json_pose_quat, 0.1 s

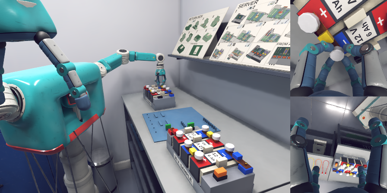R 387 -419 1275, -1 0 -100, 0 100 0, 126, tips 0 -73 123, 72 0 123, 0 72 123, -72 0 123. L 339 725 989, 0 0 -100, -75 -66 0, 27, tips 0 20 122, 21 0 122, 0 -20 124, -17 0 123. Base. Camera 587 -578 1341, -27 91 -32, 96 26 -7
{"right": {"position": [0.387, -0.419, 1.275], "rotation": [0.003, -0.002, -1.000, -0.001], "gripper": 0.126, "thumb": [0.000, -0.073, 0.123], "index": [0.072, 0.000, 0.123], "middle": [0.000, 0.072, 0.123], "ring": [-0.072, 0.000, 0.123]}, "left": {"position": [0.339, 0.725, 0.989], "rotation": [0.003, -0.911, 0.412, 0.000], "gripper": 0.027, "thumb": [0.000, 0.020, 0.122], "index": [0.021, 0.000, 0.122], "middle": [0.000, -0.020, 0.124], "ring": [-0.017, 0.000, 0.123]}, "base": [0.000, 0.000, 0.000]}

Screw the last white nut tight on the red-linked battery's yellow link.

{"right": {"position": [0.387, -0.418, 1.275]}, "left": {"position": [0.339, 0.723, 0.988], "rotation": [0.000, -0.980, 0.201, 0.002], "gripper": 0.025, "thumb": [0.000, 0.022, 0.122], "index": [0.023, 0.000, 0.122], "middle": [0.000, -0.017, 0.122], "ring": [-0.017, 0.000, 0.122]}}
